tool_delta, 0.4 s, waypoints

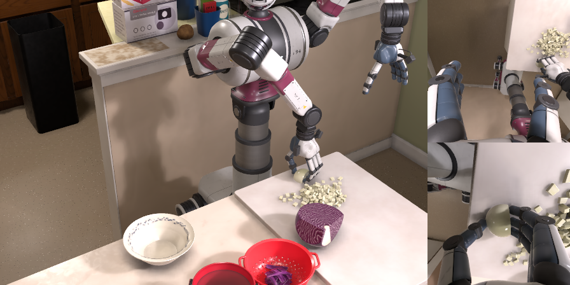R 282 1174 1630, 0 100 0, 78 0 -62, 38, tips 0 -30 145, 23 25 146, 0 26 146, -23 26 146. L 536 886 1719, 0 100 0, -85 0 -53, 126, tips 0 76 145, 23 -74 147, 0 -74 147, -23 -74 147. Camera 1210, -1 54 84, 100 1 0

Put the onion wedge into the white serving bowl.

R499500474500500500483t500517495i500491498m500491498r500491498 L500500500
